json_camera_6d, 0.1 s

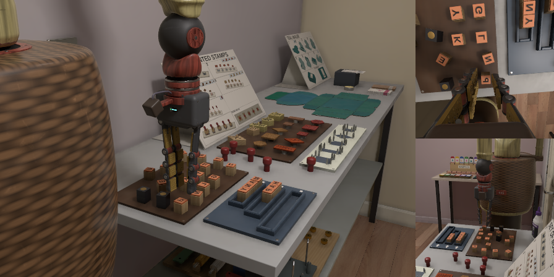R -48 83 795, -1 95 32, 83 18 -52, 26. Camera 395, 1 -95 -32
{"arm": {"position": [-0.048, 0.083, 0.795], "rotation": [0.552, -0.259, 0.792, 0.834, 0.184, -0.521], "gripper": 0.026}}

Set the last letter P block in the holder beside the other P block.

{"arm": {"position": [-0.047, 0.083, 0.796], "rotation": [0.552, -0.258, 0.793, 0.834, 0.186, -0.520], "gripper": 0.026}}
